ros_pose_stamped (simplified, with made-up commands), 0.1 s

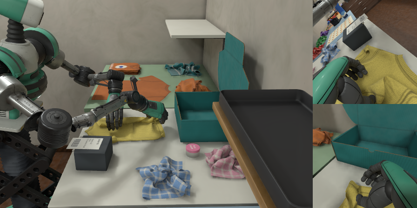R 602 30 853, -1 59 -80, 100 6 3, 31, tips 15 24 124, 21 70 125, 4 69 125, -13 69 121, -27 72 109. L 409 3 825, 0 -7 -100, 0 100 -7, 51, tips 15 -14 124, 21 -80 125, 4 -79 125, -13 -80 121, -28 -82 109. Base. Camera 582 -1148 1418, 2 92 -40, 100 -2 0
right_pose: {position: {x: 0.6017, y: 0.0302, z: 0.8526}, orientation: {x: -0.649, y: -0.694, z: -0.223, w: 0.219}}
right_gripper: {position: 0.0305}
right_thumb: {thumb_x: 0.0152, thumb_y: 0.0238, thumb_z: 0.1240}
right_index: {index_x: 0.0211, index_y: 0.0696, index_z: 0.1250}
right_middle: {middle_x: 0.0044, middle_y: 0.0691, middle_z: 0.1252}
right_ring: {ring_x: -0.0128, ring_y: 0.0695, ring_z: 0.1213}
right_little: {little_x: -0.0275, little_y: 0.0715, little_z: 0.1090}
left_pose: {position: {x: 0.4089, y: 0.0031, z: 0.8255}, orientation: {x: -0.001, y: -0.999, z: 0.035, w: 0.001}}
left_gripper: {position: 0.0510}
left_thumb: {thumb_x: 0.0154, thumb_y: -0.0137, thumb_z: 0.1242}
left_index: {index_x: 0.0207, index_y: -0.0798, index_z: 0.1254}
left_middle: {middle_x: 0.0041, middle_y: -0.0795, middle_z: 0.1253}
left_ring: {ring_x: -0.0126, ring_y: -0.0795, ring_z: 0.1214}
left_little: {little_x: -0.0278, little_y: -0.0816, little_z: 0.1095}
base: {forward: 0.0000, left: 0.0000, turn_left: 0.000}

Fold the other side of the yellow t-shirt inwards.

right_pose: {position: {x: 0.5985, y: 0.0020, z: 0.8709}, orientation: {x: -0.646, y: -0.709, z: -0.202, w: 0.199}}
right_gripper: {position: 0.0306}
right_thumb: {thumb_x: 0.0150, thumb_y: 0.0232, thumb_z: 0.1240}
right_index: {index_x: 0.0211, index_y: 0.0703, index_z: 0.1248}
right_middle: {middle_x: 0.0044, middle_y: 0.0690, middle_z: 0.1252}
right_ring: {ring_x: -0.0127, ring_y: 0.0695, ring_z: 0.1212}
right_little: {little_x: -0.0274, little_y: 0.0716, little_z: 0.1089}
left_pose: {position: {x: 0.4083, y: -0.0153, z: 0.8256}, orientation: {x: 0.000, y: -0.999, z: 0.035, w: 0.000}}
left_gripper: {position: 0.0512}
left_thumb: {thumb_x: 0.0152, thumb_y: -0.0133, thumb_z: 0.1240}
left_middle: {middle_x: 0.0042, middle_y: -0.0796, middle_z: 0.1254}
left_ring: {ring_x: -0.0125, ring_y: -0.0796, ring_z: 0.1213}
left_little: {little_x: -0.0273, little_y: -0.0818, little_z: 0.1096}
base: {forward: -0.0001, left: 0.0000, turn_left: 0.000}
